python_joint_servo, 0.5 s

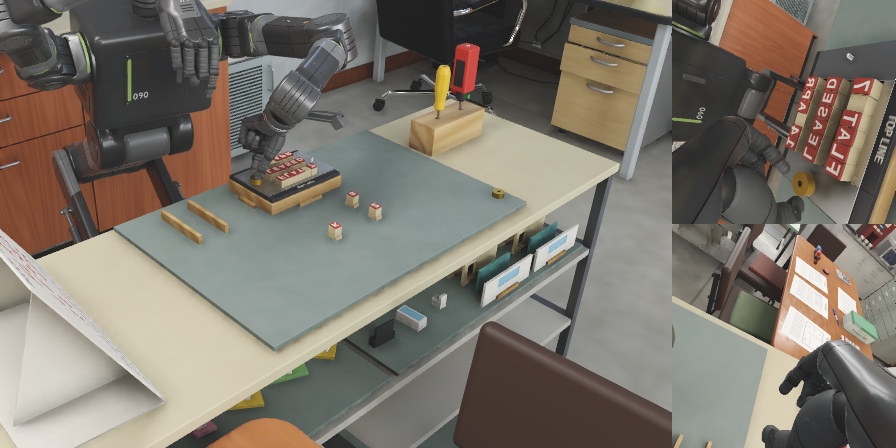R joints 140 23 -87 72 88 -91 49, 609 -104 323, 0 0 -100, 100 1 0, 21, tips 15 22 124, 15 72 126, 6 43 74, -10 40 66, -22 39 60. L joints 119 13 -102 63 141 -111 -151, 504 50 84, -11 -32 -94, 95 -32 0, 15, tips 15 -26 124, 15 -68 125, 7 -45 63, -10 -43 56, -22 -42 51. Torso joints 126. Base. Camera 1717 -582 793, -71 48 -52, 54 84 4
right.servo_j([2.446, 0.405, -1.521, 1.264, 1.534, -1.597, 0.854])
right.gripper.move(0.021)
right.move_thumb(0.015, 0.022, 0.124)
right.move_index(0.015, 0.072, 0.126)
right.move_middle(0.006, 0.043, 0.074)
right.move_ring(-0.010, 0.040, 0.066)
right.move_little(-0.022, 0.039, 0.060)
left.servo_j([2.070, 0.231, -1.788, 1.098, 2.455, -1.940, -2.642])
left.gripper.move(0.015)
left.move_thumb(0.015, -0.026, 0.124)
left.move_index(0.015, -0.068, 0.125)
left.move_middle(0.007, -0.045, 0.063)
left.move_ring(-0.010, -0.043, 0.056)
left.move_little(-0.022, -0.042, 0.051)
torso.move(0.126)
base.move(0.000, 0.000, 0.000)

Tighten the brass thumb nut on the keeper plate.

right.gripper.move(0.022)
right.move_thumb(0.015, 0.021, 0.124)
right.move_middle(0.006, 0.044, 0.074)
right.move_little(-0.021, 0.039, 0.060)
left.servo_j([2.168, 0.628, -1.829, 1.645, 2.464, -1.105, -1.647])
left.gripper.move(0.017)
left.move_thumb(0.015, -0.025, 0.124)
left.move_index(0.015, -0.069, 0.126)
left.move_middle(0.007, -0.043, 0.073)
left.move_ring(-0.010, -0.040, 0.066)
left.move_little(-0.022, -0.039, 0.059)
